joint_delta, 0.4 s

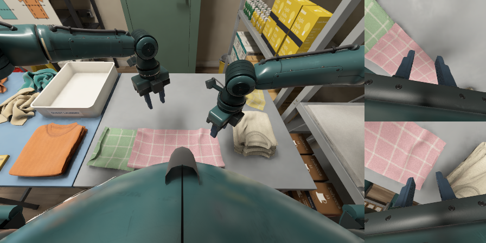R joints 97 38 -109 119 86 -73 37, 383 -122 938, 4 2 -100, 69 -72 1, 42. L joints 96 26 -106 87 98 -76 -84, 495 97 952, -2 -2 -100, 59 -81 0, 42. Torso joints 427. Base. Head 0 53. Camera 104 0 1347, 61 0 -79, 0 -100 0

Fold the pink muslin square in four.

R471493478549399522717500 L480418517472500486460500 B500500500
